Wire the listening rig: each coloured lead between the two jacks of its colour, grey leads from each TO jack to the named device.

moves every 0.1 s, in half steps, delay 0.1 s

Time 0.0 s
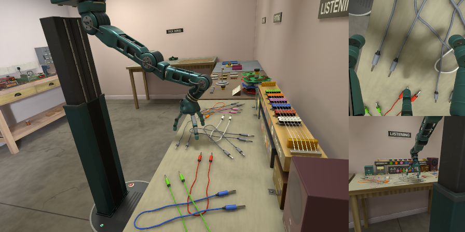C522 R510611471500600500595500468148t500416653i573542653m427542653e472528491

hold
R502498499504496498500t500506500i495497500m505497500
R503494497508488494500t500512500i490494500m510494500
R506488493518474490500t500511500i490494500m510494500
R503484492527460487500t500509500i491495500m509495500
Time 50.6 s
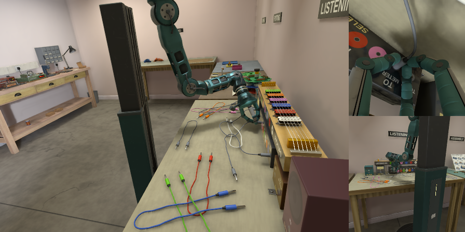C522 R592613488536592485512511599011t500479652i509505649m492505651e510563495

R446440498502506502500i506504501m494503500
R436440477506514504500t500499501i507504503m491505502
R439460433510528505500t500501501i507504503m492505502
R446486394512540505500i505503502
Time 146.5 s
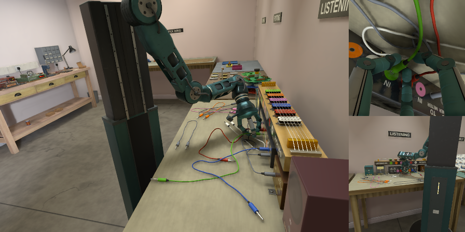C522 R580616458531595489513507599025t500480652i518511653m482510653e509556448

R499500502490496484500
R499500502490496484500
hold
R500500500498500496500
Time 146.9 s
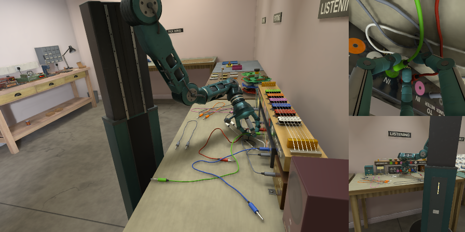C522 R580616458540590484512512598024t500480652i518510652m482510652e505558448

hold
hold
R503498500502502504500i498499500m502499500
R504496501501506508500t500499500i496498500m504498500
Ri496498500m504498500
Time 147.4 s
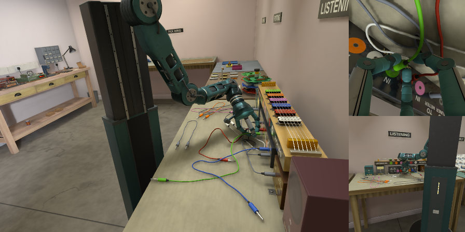C522 R581615458539591484513512598023t500480652i517510652m483510652e507557449

R502500501500502503500i496498500m504498500
Ri496498500m504498500
Ri496498500m504498500
Ri496497500m504498500
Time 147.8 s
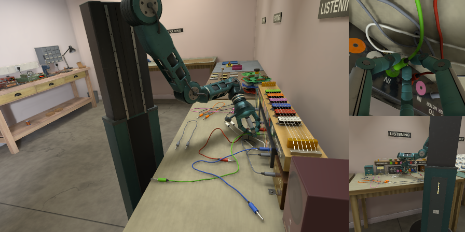C522 R581615458536592483515512598017t500479652i512507653m488507652e508556449

Ri495497500m504497500
R503500500500498500500i495497500m505497500
R506500499502494501500t500501500i498499499m502499499
R511500496t500511496i488493492m511494493
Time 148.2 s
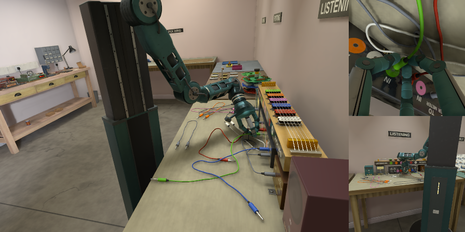C522 R581615458536592484514512598012t500478653i509505654m492505653e508557449

R518500494500498500500t500520491i478487483m519489485
R523500493t500525487i472484477m524486480
R525500494i474484478m522487482
R522498494t500524487i475485480m521487484
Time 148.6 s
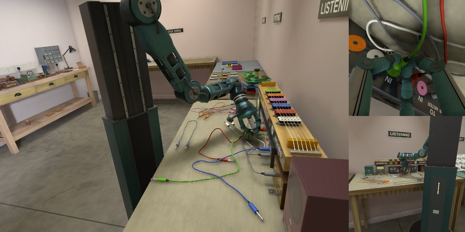C522 R583616458536592485512512599006t500480652i507504651m495503650e510556449

Rt500523487m520488484
Ri476484480
Ri476484480m520487485
R518498496t500523488i476484480m520487485
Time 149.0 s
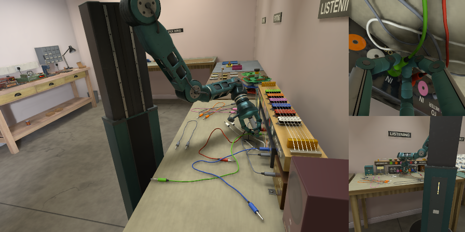C522 R584616457535592484512512599006t500480652i507504651m495503650e510555449

R525498494i476484480m520487485
R530498491i476484480m520487485
R529498492i475485479m523487481
hold
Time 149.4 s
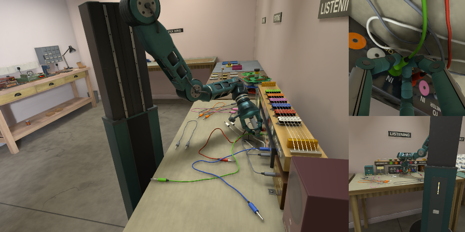C522 R585616457535592484512512599006t500480652i507504651m495503650e512555449

hold
hold
R519498495
R523500493
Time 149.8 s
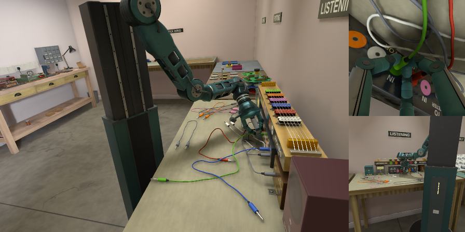C522 R586616457535592484512512599006t500480652i507504651m495503650e512554450

R523500493
R521498493
hold
hold
R510500497t500512495i486492491m512493492
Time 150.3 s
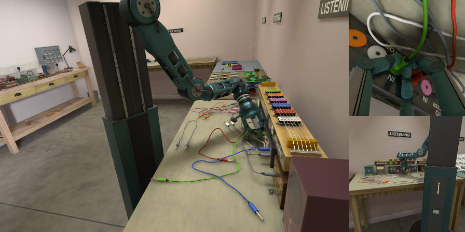C522 R586616457536592484512512599006t500480652i507504651m495503649e513554450

R500500500500500500500t500501500i499500500m501500500
R497498500t500499500i501500500m499500500
R493494502t500499500i501501500m499501500
R479476507t500499499i501501499m499501499
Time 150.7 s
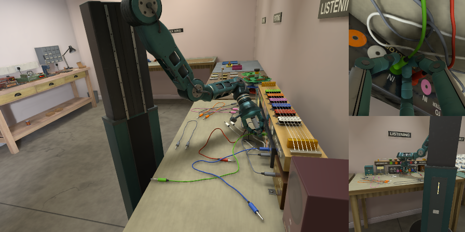C522 R586615457536592484513512598011t500477653i509505652m493504650e512555449

R463454512499496502500t500498499i502501499m498501499
R449440526496486505500t500497499i503502499m496502500
R445442538493470509500t500498501i509505501m490506502
R454460553488450516500t500500501i509505501m490506502
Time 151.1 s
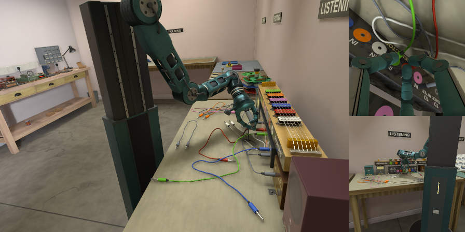C522 R577605462534593486502514599018t500474652i512507651m489506650e505558449

R468482561486432522500t500502501m492505502
R475498564484424523500t500503500
R479500562486422522500
R478502561488422519500
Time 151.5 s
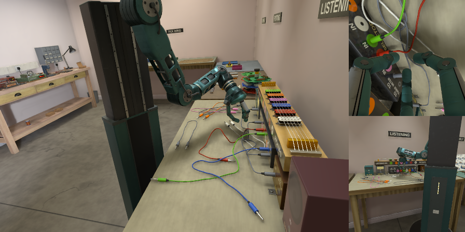C522 R571603475526596491451521585028t500477652i519511652m482511652e500559450

R478500561491420518500t500501500
R476502563494420518500
R478500564495420516500
R479502562496420515500
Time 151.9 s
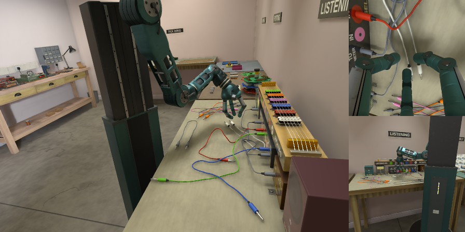C522 R566603488516599497411516543027t500478652i519511652m481511652e497560450

R479502562500420513500
R479502560501422511500
R480500555503426510500
R485500545502440507500
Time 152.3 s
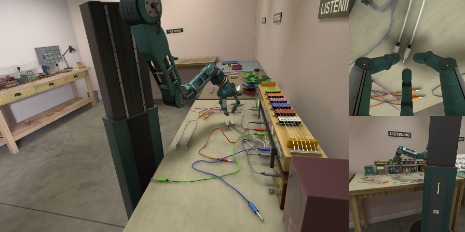C522 R561603501508600503401508490027t500478652i519511652m481511652e496560449

R491500531503460505500
R496500515503480502500
R498500503502492501500
R498500499
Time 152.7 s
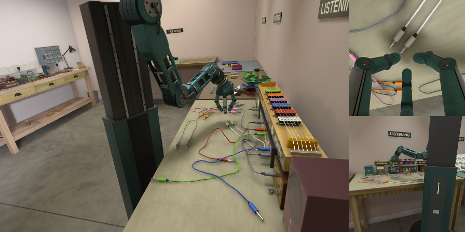C522 R560603505505600506405506471027t500478652i519511652m481511652e496560449

hold
R501504498
R502520491
R502542484
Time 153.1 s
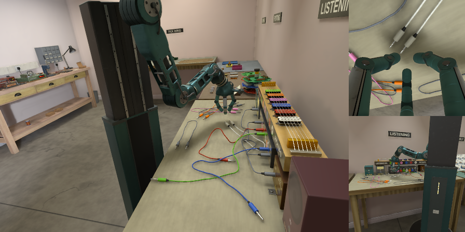C522 R560605505505600506405506471027t500478652i519511652m481511652e496560449

R505570474
R506586469500500500500
R503576477
R501550488
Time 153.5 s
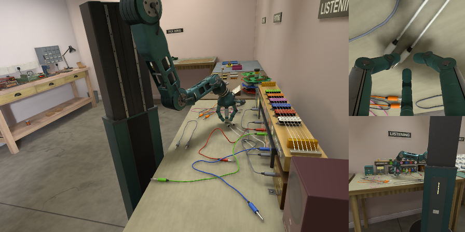C522 R561620500504600506405506471027t500478652i519511652m481511652e494562445

R501522498
hold
Ri501501501
hold
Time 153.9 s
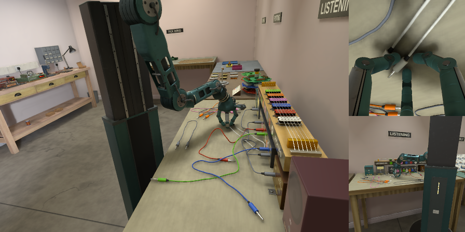C522 R561622499505600506405506471027t500478652i518511651m481511652e494562445

R499502502499498502500
R500502503490496500500i502501502
R502500504480494497500
R502498504474494495500
R502498501474494495500i502501501
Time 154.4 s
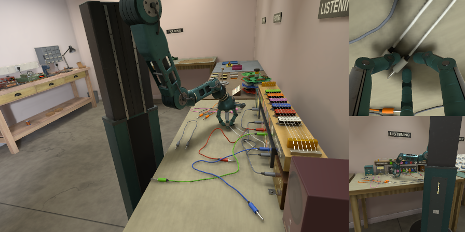C522 R561622500506600494406504467028t500478652i520511653m481511652e496560449

R502498501482496496500i500500499m499501501
hold
hold
hold
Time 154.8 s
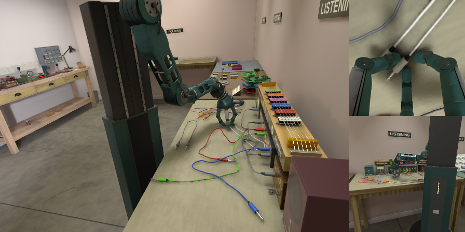C522 R562622500508599487406503465028t500478652i520511652m481511652e497559452

hold
R500500497507500501500
R500498497513500503500m498501501
R502494494522500504500
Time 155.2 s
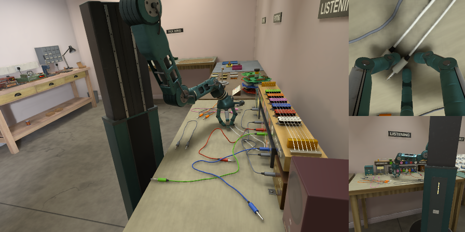C522 R561622499507599492406504465028t500478652i520511652m481511653e496560450

R502492494528502504500m499500500
R501504496523502503500m501500500
R501514498512500501500
R500514500504500501500
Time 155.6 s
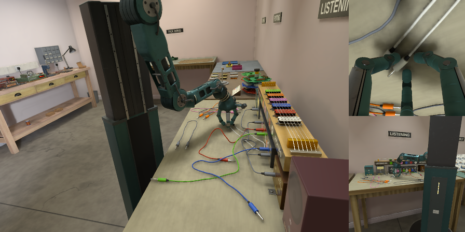C522 R562622499505600506406506466028t500478652i519511652m480511653e494562445

hold
Ri500500501
hold
Rt500503500m503498499
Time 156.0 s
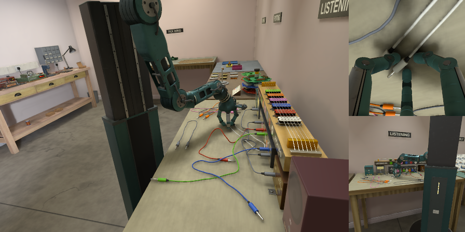C522 R562622499505600507406507467028t500478652i519511652m481511653e494562444

R500508500t500505500i497498501m505497500
Rt500505500
R500510503t500505500m504498500
Rt500505500i497498501m505497500
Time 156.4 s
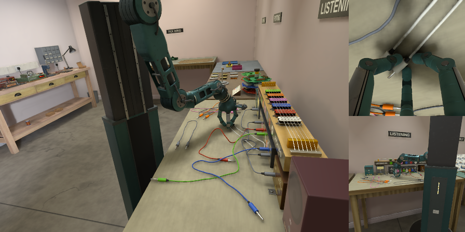C522 R562622499505600507406507467019t500483653i516509652m485509653e494562445

R499512502t500499500i497498501m502499500
Rt500499500m500500499
Rt500499499i496498500m500500499
Ri496498501
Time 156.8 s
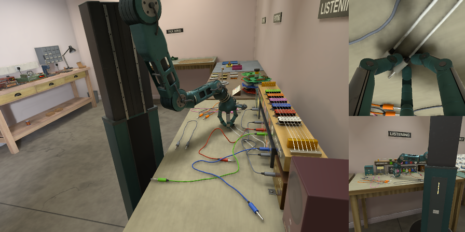C522 R562622499505600507406507467017t500482653i514508652m486508652e494562445

R500512503
Rt500502499i501500500
Rt500509496i493496495m510494495
R500508503t500516492i484491490m518489489
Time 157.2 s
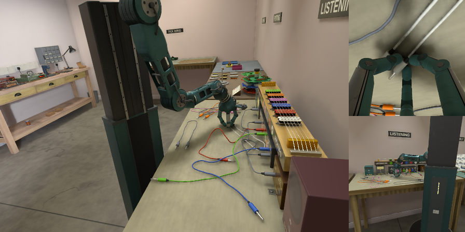C522 R562623499505600507406507467014t500483652i511507651m487508651e494562445

R500492500500502500500t500520490i479488486m523487485
R498470496498506499500
R499444482500524500500i485491490m518490488
R498430463500544503500
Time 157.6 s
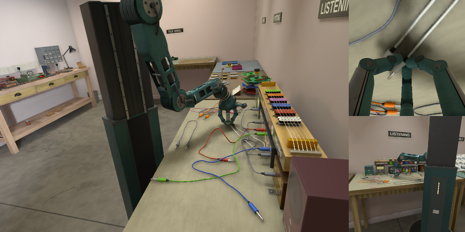C522 R562617498505600506404507473006t500482652i506503648m492505649e493562444

R496446446499564504500
R497474439499576504500
R498492435500582503500
R499496436500582503500
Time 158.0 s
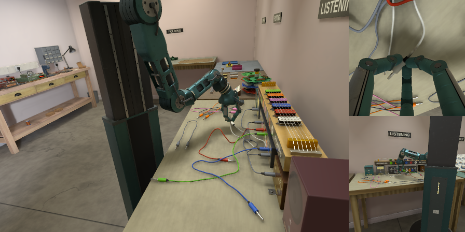C522 R561610486505600505403504523006t500482652i506503648m492505649e493562443

R497498436500582503500
R497498436499582502500
R498496435500582500500
R499496436500580500500
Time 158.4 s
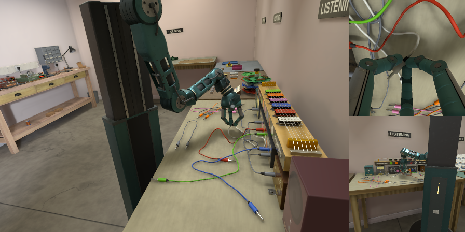C522 R560609472507600502432503573006t500482652i506503648m492505649e494562443

R497496436503580500500
R499500433504580498500
R511510425507578495500
R525520423506570492500
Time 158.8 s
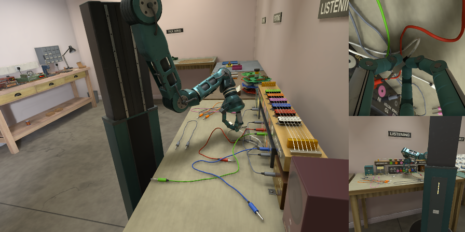C522 R561609458509600501482500598006t500482652i506503648m492505649e497562441

R532526443502550497500
R531526473499530502500
R521516493498514503500
hold
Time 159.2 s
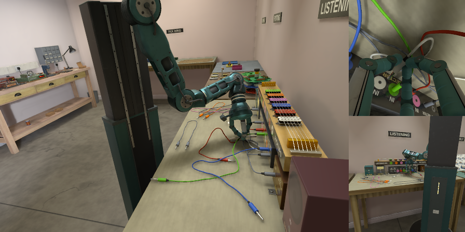C522 R567614450510599499509500600006t500482653i506503648m492505649e503560440

hold
hold
hold
hold
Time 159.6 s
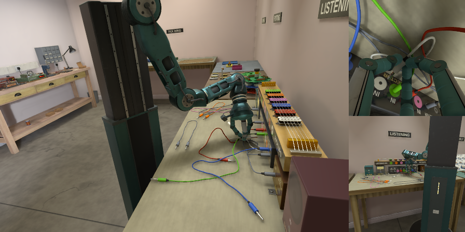C522 R567614450510599499509500600006t500482653i506503648m492505649e503560440

R524502496499506507500
R546504490500510513500
R553502488501508508500
R541500489500504503500
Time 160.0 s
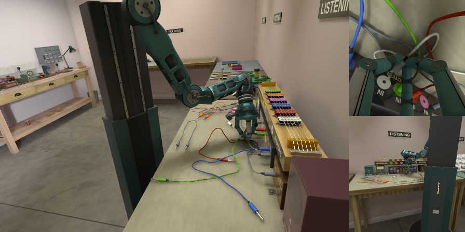C522 R573615449504600499513500599006t500482653i506503648m492505649e512556442

R531498489498502496500
R525496491498500493500
R514498495498500493500
hold
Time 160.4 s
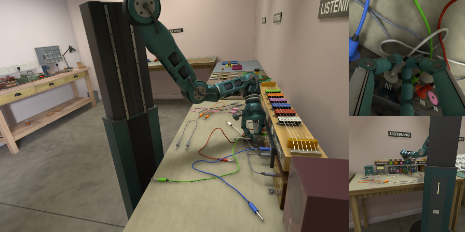C522 R578614447507600498514501599006t500482653i505503648m492505650e515554443

hold
hold
R500500500500500500500t500516492i489494492m513492491
Rt500505498i496498498m505497498
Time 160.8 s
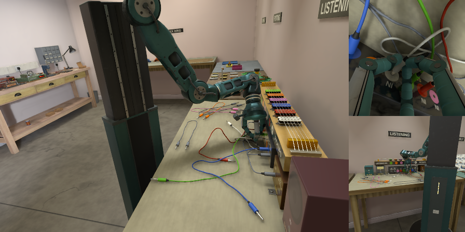C522 R579614447507600498514501599006t500482653i506503648m492505650e515555443

Rt500499500i501500500m499500500
R499500502498500496500t500499500i501501500m499501500
R497500500496498489500t500499500i502501500m498501500
R496502502492498481500t500499500i502501500m498501500
R494504501487498475500t500499499i502501500
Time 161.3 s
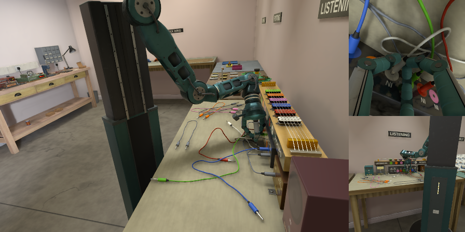C522 R579614447512599496513503599010t500479653i507504649m490506650e512556443

R494506501485496468500
R494506501485496468500
R496508502486496469500t500501500i502501501
R497506500490498480500
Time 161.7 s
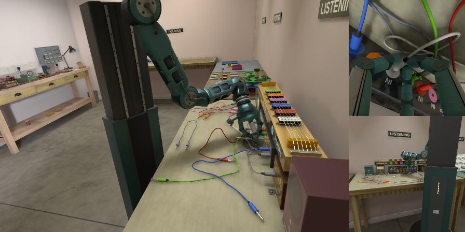C522 R578615447533593486513510599012t500479652i508505648m489506650e502560442

hold
Rt500502500
hold
Rt500501500i507504504m498501503
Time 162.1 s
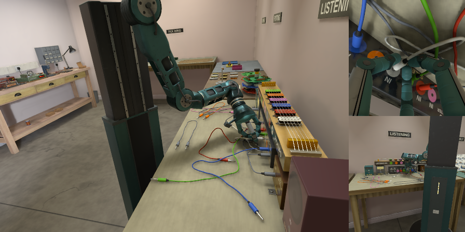C522 R578615447539591484513512598013t500480653i510506649m489506650e500561442

R503500500500498500500i506504504m500500503
R504500498
R504500498500498500500m504498500
R501500498t500505498i495497497m506497497
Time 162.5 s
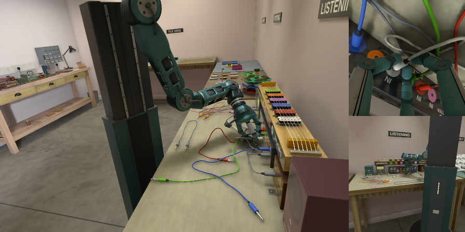C522 R579615447539591484512512599018t500480653i515509653m488507653e501561442

Rt500513494i484491491m515491490
Rt500520489i476486484m522487483
Rt500521489m524486482
R499500502502500501500t500518491i484491490m520488486
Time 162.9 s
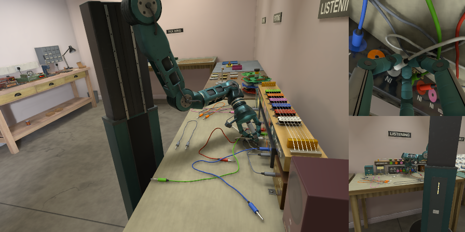C522 R579615447540590484511512599008t500482652i508504649m492505651e501561441

R502500501502502504500t500517492i487492491m517490488
R507498501502502507500
R514498498t500517492
R518500496t500518491i486492490m518489487
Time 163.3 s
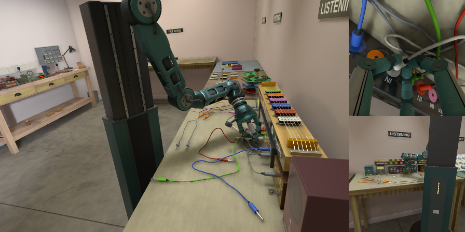C522 R579615447536592485512511599008t500481652i508504649m492504650e503560442

R525500494500500500500t500520490i483490488m521488485
R528500494t500522488i480489485m523487482
R525498494t500524487i479488484m524486481
hold
